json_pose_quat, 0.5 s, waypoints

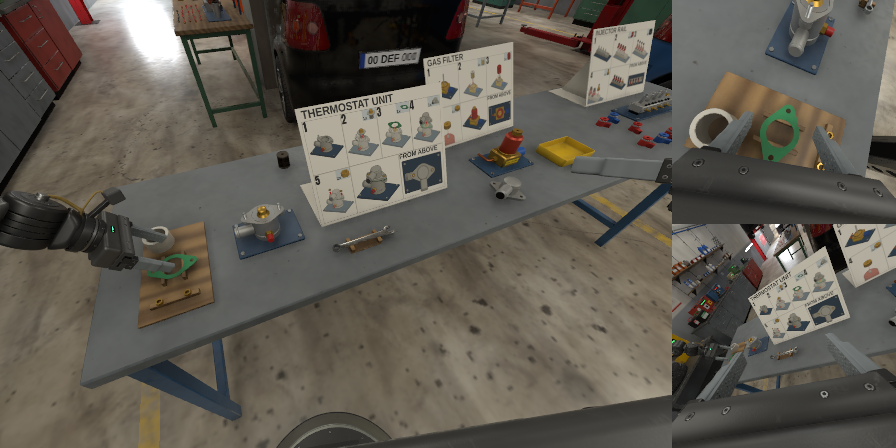R 390 -404 1211, 77 52 -38, 39 -85 -36, 110. L 521 324 955, 25 -52 -82, -90 -44 0, 84. Base. Head -7 48. Camera 128 -10 1433, 66 -8 -74, -12 -99 0
{"right": {"position": [0.390, -0.404, 1.211], "rotation": [0.266, -0.826, -0.079, -0.490], "gripper": 0.110}, "left": {"position": [0.521, 0.324, 0.955], "rotation": [0.160, 0.808, -0.506, 0.256], "gripper": 0.084}, "base": [0.000, 0.000, 0.000], "head": [-0.123, 0.838]}

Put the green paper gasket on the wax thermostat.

{"left": {"position": [0.519, 0.325, 0.914], "gripper": 0.080}, "head": [-0.124, 0.835]}
